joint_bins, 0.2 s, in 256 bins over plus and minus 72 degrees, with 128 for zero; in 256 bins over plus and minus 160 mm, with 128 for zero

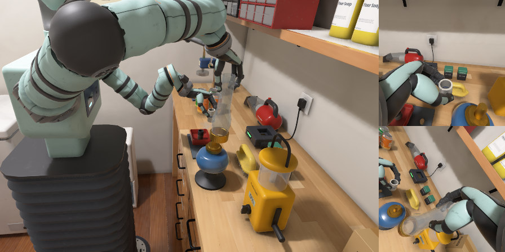R joints 123 76 -97 108 -96 69 -164, 473 -170 404, -1 1 -100, 91 41 0, 29, tips 13 18 104, 20 58 105, 6 60 105. L joints 41 12 -32 120 43 -118 135, 482 -1 242, 35 -61 -71, -87 -50 0, 21, tips 12 -21 105, 18 -54 106, 3 -55 106. Torso joints 358. Base. Camera 283 -778 622, 13 87 -48, 99 -13 4

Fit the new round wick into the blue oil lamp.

128 128 128 128 128 128 128 44 128 128 128 128 128 128 128 128 128 139 123 120 119 129 123 141 21 128 128 128 128 128 128 128 128 128 128 128 128 128
